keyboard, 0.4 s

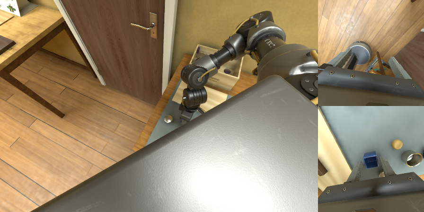R 137 685 296, 1 100 0, -46 0 -89, 51. L -502 421 64, 0 100 0, 5 0 100, 110. Base. Head -30 62. Camera 739, 0 88 47, 100 0 0

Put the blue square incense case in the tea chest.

R> f3
